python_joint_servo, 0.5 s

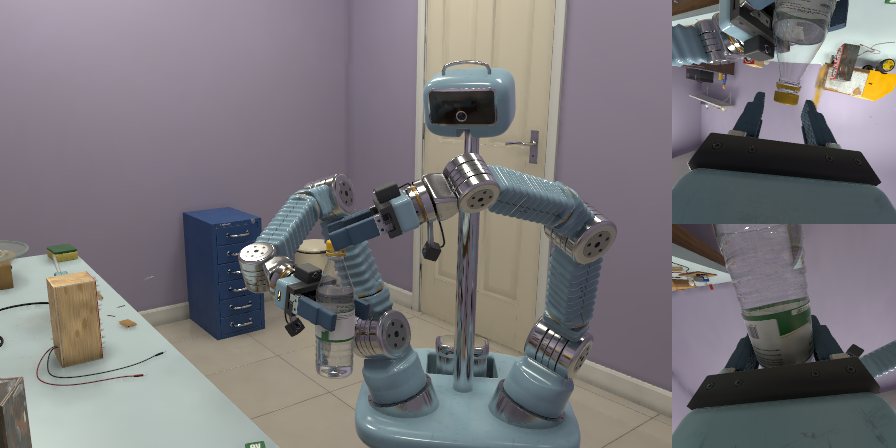R joints 34 -5 17 110 71 64 -111, 503 -210 131, 58 80 -15, -81 58 -3, 64. L joints -30 30 23 62 14 46 -40, 486 -225 255, 21 -91 -36, 97 23 0, 52. Torso joints 240. Camera 1373 -65 463, -96 -18 -21, -18 98 -1
right.servo_j([0.591, -0.082, 0.293, 1.921, 1.246, 1.116, -1.937])
right.gripper.move(0.064)
left.servo_j([-0.529, 0.528, 0.395, 1.077, 0.249, 0.798, -0.703])
left.gripper.move(0.052)
torso.move(0.240)

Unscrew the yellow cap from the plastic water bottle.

right.servo_j([0.594, -0.056, 0.289, 1.888, 1.236, 1.137, -1.900])
right.gripper.move(0.060)
left.servo_j([-0.434, 0.570, 0.502, 1.107, 0.365, 0.717, -0.864])
left.gripper.move(0.048)
